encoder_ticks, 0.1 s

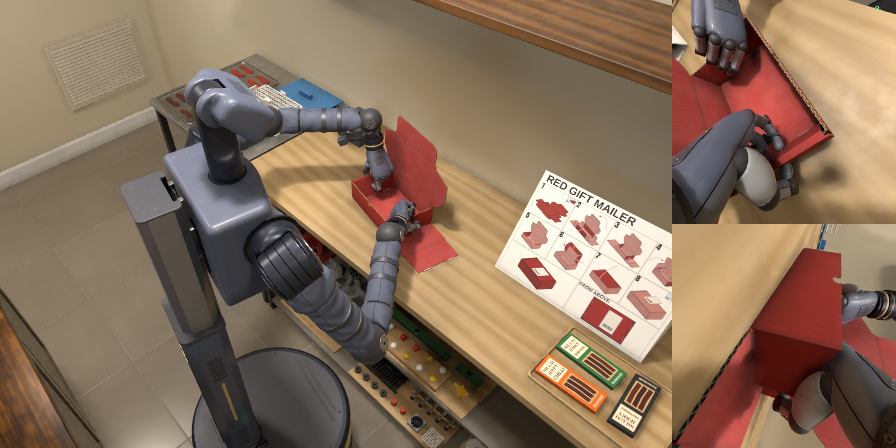R joints 22 14 -46 97 9 -37 -52, 586 24 832, 86 -6 -50, 9 100 2, 0, tips 18 37 107, 19 50 109, 6 46 62, -10 43 56, -22 42 51. L joints 62 40 -68 76 83 -80 -62, 563 242 834, 2 35 -94, 5 94 35, 8, tips 18 -31 106, 19 -63 105, 6 -45 64, -10 -42 58, -22 -41 52. Torso joints 687. Base. Camera -174 -882 1975, 34 63 -70, 86 -51 -5
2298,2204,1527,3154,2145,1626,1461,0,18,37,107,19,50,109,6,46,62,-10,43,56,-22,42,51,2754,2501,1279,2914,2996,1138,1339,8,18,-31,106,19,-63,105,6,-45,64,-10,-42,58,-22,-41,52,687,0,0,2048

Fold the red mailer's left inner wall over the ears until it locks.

2293,2207,1526,3150,2137,1648,1457,0,20,60,89,24,31,92,6,46,63,-10,43,56,-21,42,51,2729,2511,1314,2884,3058,1152,1280,0,20,-52,95,21,-47,99,6,-45,63,-10,-42,57,-22,-41,52,686,0,0,2048
